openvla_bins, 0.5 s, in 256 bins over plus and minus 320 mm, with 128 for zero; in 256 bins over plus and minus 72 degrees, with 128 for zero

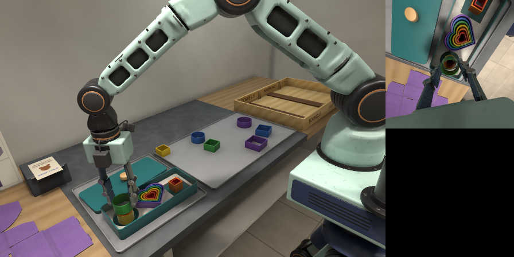R -187 180 678, 7 89 45, 99 0 -16, 51. Base. Camera 535, -6 -89 -44

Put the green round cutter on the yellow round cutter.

128 130 129 128 128 128 76 128 128 128
